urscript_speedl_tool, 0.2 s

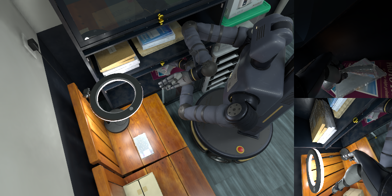R 12 812 512, -86 12 -50, -28 72 64, 96, tips 15 -12 123, 21 106 124, 4 106 125, -13 107 122, -28 104 102. L 68 1117 912, -26 85 45, 75 47 -46, 0, tips 14 -34 125, 17 -52 126, 6 -44 73, -10 -41 64, -21 -40 58. Camera 1552, -8 87 48, 100 9 0

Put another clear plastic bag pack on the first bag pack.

speedl(in_tool([0.000, 0.000, 0.000, 0.00, 0.00, 0.00]), a=5) # right
rq_move(0) # right
set_thumb([0.000, 0.000, 0.000]) # right
set_index([0.000, 0.000, 0.000]) # right
set_middle([0.000, 0.000, 0.000]) # right
set_ring([0.000, 0.000, 0.000]) # right
set_little([0.000, 0.000, 0.000]) # right
speedl(in_tool([0.089, -0.073, 0.112, -0.32, 0.29, 0.12]), a=5) # left
rq_move(255) # left
set_thumb([0.000, 0.000, 0.000]) # left
set_index([0.000, 0.000, 0.000]) # left
set_middle([0.000, 0.000, 0.000]) # left
set_ring([0.000, 0.000, 0.000]) # left
set_little([0.000, 0.000, 0.000]) # left
